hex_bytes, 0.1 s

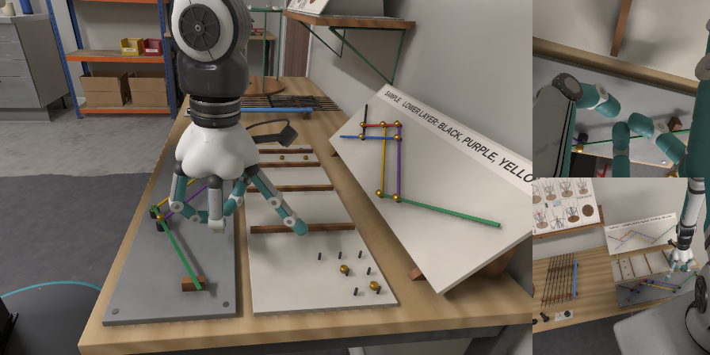R -55 276 359, 0 100 0, -54 0 -84, 14, tips 0 -15 132, 110 -36 132, 9 12 132, -9 12 132, -110 -36 132. Camera 320, 2 49 87, 100 -4 0

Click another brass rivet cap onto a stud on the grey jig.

95776080C80680295FE8F800800800800800800800800800800800800800800800
